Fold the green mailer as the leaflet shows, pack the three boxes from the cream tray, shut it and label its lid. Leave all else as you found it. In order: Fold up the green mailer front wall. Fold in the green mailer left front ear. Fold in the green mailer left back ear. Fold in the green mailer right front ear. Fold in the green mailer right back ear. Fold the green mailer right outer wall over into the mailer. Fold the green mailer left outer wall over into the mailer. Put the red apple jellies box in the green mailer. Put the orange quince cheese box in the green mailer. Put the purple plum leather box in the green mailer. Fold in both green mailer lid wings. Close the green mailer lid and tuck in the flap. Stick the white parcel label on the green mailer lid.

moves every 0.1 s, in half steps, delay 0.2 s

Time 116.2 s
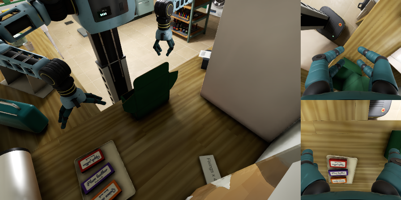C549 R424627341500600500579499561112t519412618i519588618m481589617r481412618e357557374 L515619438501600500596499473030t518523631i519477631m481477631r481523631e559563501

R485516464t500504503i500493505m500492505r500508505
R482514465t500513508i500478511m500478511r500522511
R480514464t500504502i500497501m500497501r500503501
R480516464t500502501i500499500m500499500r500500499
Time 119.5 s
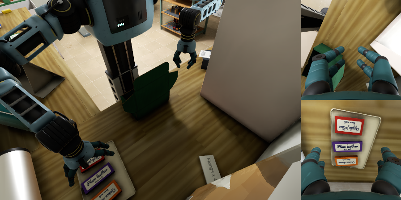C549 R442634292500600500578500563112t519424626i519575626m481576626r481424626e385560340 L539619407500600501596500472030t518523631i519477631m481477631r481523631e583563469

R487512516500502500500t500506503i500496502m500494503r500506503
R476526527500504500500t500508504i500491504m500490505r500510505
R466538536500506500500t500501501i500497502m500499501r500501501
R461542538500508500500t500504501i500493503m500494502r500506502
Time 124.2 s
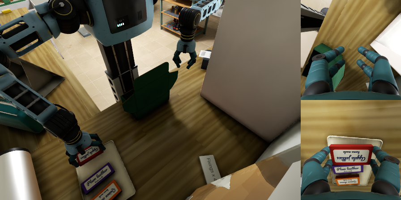C549 R431645309500600499582500558094t519446631i519556631m481556632r481445632e375557347 L539619407500600501596500472030t518523631i519477631m481477631r481523631e583563469

R526462633
R536474635503498499500
R553484629
R577492618
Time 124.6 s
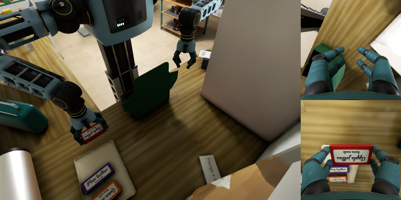C549 R435636328500600499579501562094t519446631i519556631m481556632r481445632e370550353 L539619407500600500596500472030t518523631i519477631m481477631r481523631e583563469

R595496606
R606498599
R610498596e598586434
R610498596
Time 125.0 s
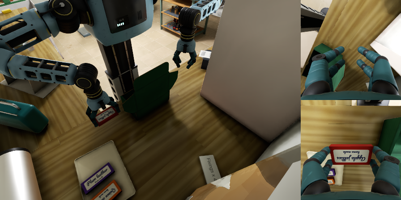C549 R447635347500600500578500562094t519446631i519556631m481556632r481445632e373554349 L539619407500600500596500472030t518523631i519477631m481477631r481523631e583563469

R608496596
R605496597
R604498594e638612495
R602500593e629636533
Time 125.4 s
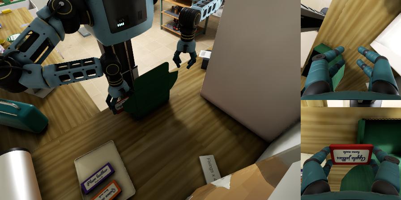C549 R465635362500600500578500562094t519446631i519556631m481556632r481445632e390569339 L539619407500600500596500472030t518523631i519477631m481477631r481523631e583563469

R597506587e616640560
R587516578e603618572
R566520561e575582559
R539516537
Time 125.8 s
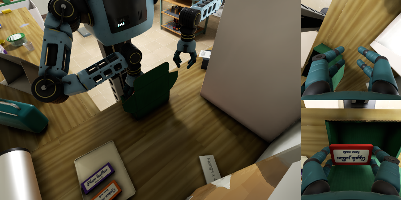C549 R482635376499600500578501562094t519446631i519556631m481556632r481445632e412589341 L539619407500600500596500472030t518523631i519477631m481477631r481523631e583563469

hold
hold
hold
hold
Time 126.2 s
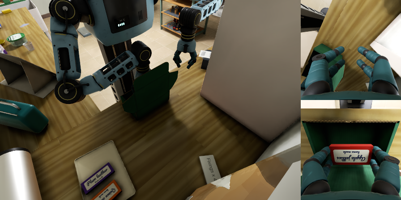C549 R489638382500600500578500562094t519446631i519556631m481556632r481445632e422599348 L539619407500600500596500472030t518523631i519477631m481477631r481523631e583563469

hold
hold
hold
R498500499
hold
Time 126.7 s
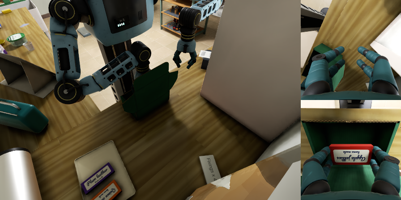C549 R489638382500600500578500562094t519446631i519556631m481556632r481445632e422599348 L539619407500600500596500472030t518523631i519477631m481477631r481523631e583563469

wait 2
R497524501
R496548500
R496568500
R496572500
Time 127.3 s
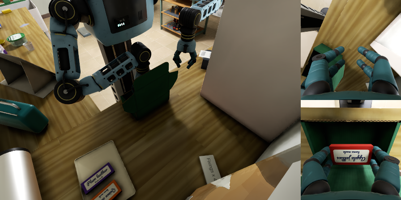C549 R489640381500600500578500562094t519446631i519556631m481556632r481445632e422599348 L539619407500600500596500472030t518523631i519477631m481477631r481523631e583563469

R495566502
R497558501
R497550501i500485502
R497540501
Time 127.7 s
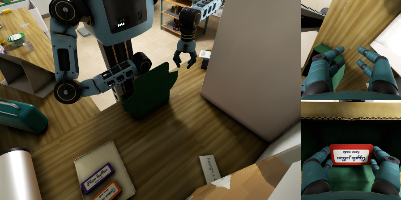C549 R488651381500600500578500562094t519446631i519556631m481556632r481445632e419601350 L539619407500600500596500472030t518523631i519477631m481477631r481523631e583563469

R497526501
hold
hold
hold
